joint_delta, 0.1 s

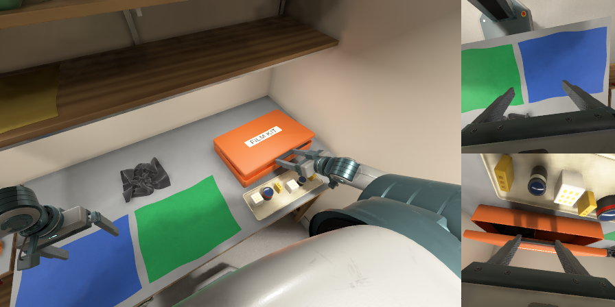R joints -43 56 11 122 19 -26 36, 445 -486 910, 79 8 -61, -10 100 0, 90. L joints 63 57 -84 129 68 -86 72, 439 268 959, 0 0 -100, 0 100 0, 128. Torso joints 856. Base. Head -28 52. Camera 120 -36 1574, 54 -29 -79, -47 -88 0

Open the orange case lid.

R483491537523497511502496 B500500500
